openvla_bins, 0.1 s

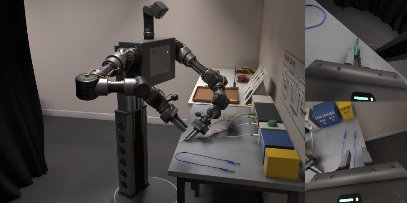R 146 122 1366, 71 70 0, -28 29 -91, 34. L 205 212 1697, -71 70 -3, -32 -28 91, 13. Base. Camera 1551, -2 -95 -30

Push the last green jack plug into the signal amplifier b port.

128 128 128 128 128 128 78 131 116 128 128 122 126 0 128 128 128
